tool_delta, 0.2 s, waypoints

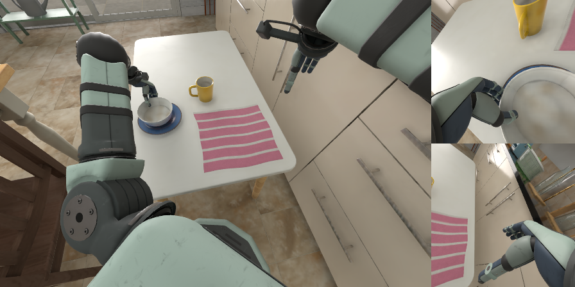R 193 260 359, 0 100 0, 54 0 84, 81, tips 13 -10 103, 18 89 104, 3 90 105, -11 90 102. L -278 527 554, 8 89 -44, -24 -41 -88, 31, tips 13 -18 104, 17 -61 105, 3 -61 105, -10 -61 102. Camera 1127, 0 84 54, 100 0 0

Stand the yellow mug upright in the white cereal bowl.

R500500500500500500500 L542505440517497505503t500502500i500499500m500500500r500498500
